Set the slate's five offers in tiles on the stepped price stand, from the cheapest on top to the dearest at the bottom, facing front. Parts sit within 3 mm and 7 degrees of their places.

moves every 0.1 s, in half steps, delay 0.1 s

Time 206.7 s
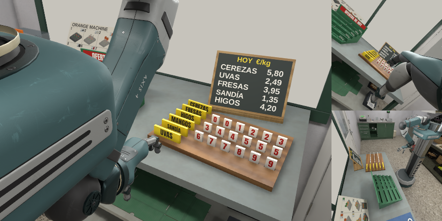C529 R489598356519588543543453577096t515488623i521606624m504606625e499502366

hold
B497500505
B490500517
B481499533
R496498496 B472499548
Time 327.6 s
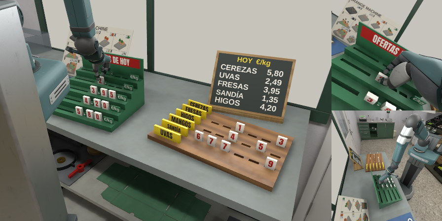C529 R436605511482595523545487588007t515531624i515563626m507543572e431476447

R550484472493504493500
R575490460489506491500
R593494450488508490500
R603498443486510488500
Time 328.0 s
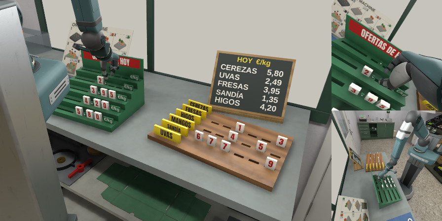C529 R448602503487598518547490588012t515528624i515566626m507544574e436471442

R608500442485510490500
R609502441483510491500
R612504441483510491500
R613506442482510492500
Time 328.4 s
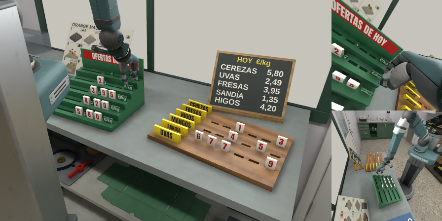C529 R471603491495600507553496585012t515528624i515566626m507544574e447469436

R613506442483510494500
R613506440483508494500
R613508440483508497500
R613510440483508497500
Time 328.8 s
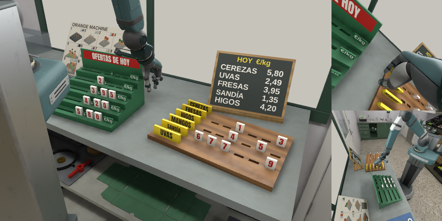C529 R495604478499600495559505581012t515528624i515566626m507544574e459469429

R613510440484506498500
R613512440483506500500
R612514441484506501500
R611516439484504501500
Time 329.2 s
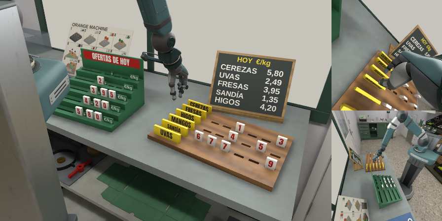C529 R518607465499598483563514577012t515528624i515566626m507544574e470473423

R611516439484502501500
R611516439486502502500
R611520439487500504500
R608524442487500504500
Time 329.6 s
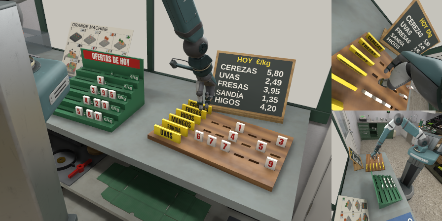C529 R542610452496596472564524573012t515528624i515566626m507544574e482481416

R601528446490498504500
R588532453491498503500
R562532466494498503500
R536530480496498501500
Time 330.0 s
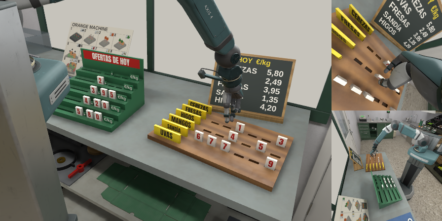C529 R562617441493593464562532572012t515528624i515566626m507544574e492495410

R517518489
hold
hold
hold
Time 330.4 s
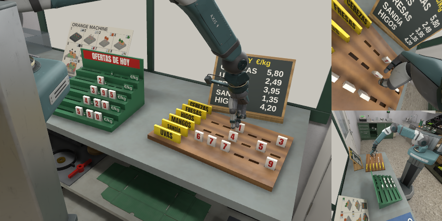C529 R565620439493593463561533572012t515528624i515566626m507544574e495501409

R499518499
R497536497
R499540499
R499534501
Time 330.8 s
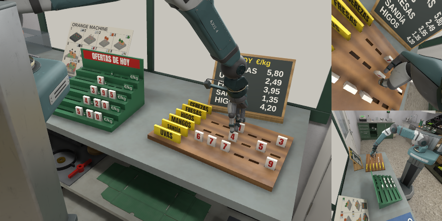C529 R565625438493593463561533572012t515528624i515566626m507544574e496504409

R499524501
R500516500t500506500i501493500
hold
Ri501493500
